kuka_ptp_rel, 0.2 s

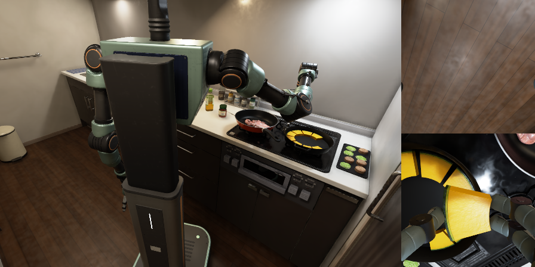R joints 31 52 74 46 -110 -40, 489 -580 1044, 1 1 -100, 89 46 1, 42, tips 0 -31 145, 12 29 147, -12 29 146. L joints -17 6 43 0 -20 1, 139 315 505, 10 10 -99, -99 4 -9, 126, tips 0 75 145, 12 -74 147, -12 -74 147. Torso joints 796. Base. Camera -587 -275 1487, 84 18 -51, 22 -98 2

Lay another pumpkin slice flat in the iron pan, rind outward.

R: PTP_REL {A1 0.05, A2 0.02, A3 -0.28, A4 0.00, A5 0.13, A6 -0.20}
R: GRIP(27.4)
L: PTP_REL {A1 -0.11, A2 -0.06, A3 0.23, A4 -0.31, A5 -0.12, A6 0.27}
SET_base({forward -16.2, left -11.8, turn_left -0.76})
